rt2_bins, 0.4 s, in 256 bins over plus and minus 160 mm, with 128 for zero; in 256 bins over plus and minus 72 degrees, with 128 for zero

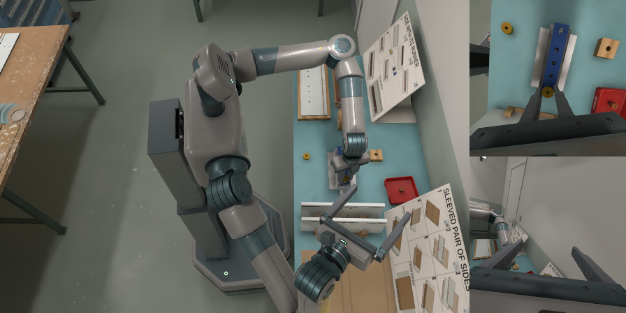R 446 -365 1416, 73 67 -12, 68 -71 17, 128. L 499 -48 925, 0 0 -100, 98 20 0, 31. Base. Camera 172 -716 2300, -6 52 -85, 99 -8 -12

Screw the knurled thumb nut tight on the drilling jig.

0 128 128 128 128 128 128 0 128 128 128 128 128 212 173 128 128 128
